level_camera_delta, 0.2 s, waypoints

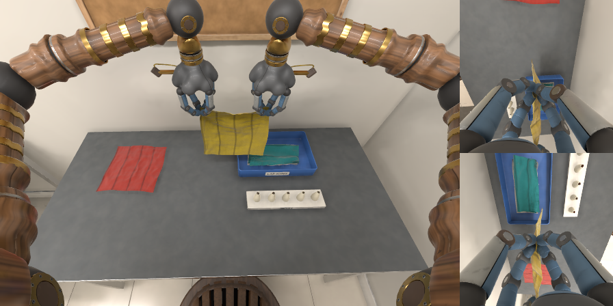R 122 452 536, 0 100 7, -71 5 -71, 4, tips 0 -13 177, 12 1 177, 2 10 176, -11 -3 176. L -101 451 537, 0 100 6, -70 -5 71, 0, tips 0 4 178, 13 -1 177, -1 -13 177, -13 0 178. Base. Head 0 52. Camera 1641, 0 79 61, 100 0 0

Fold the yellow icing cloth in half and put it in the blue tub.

R519501502501500500496t500516490i475499483m499477485r522503485 L520501501501500500500t500481487i474501483m501525483r528500481 B501499500 E503500
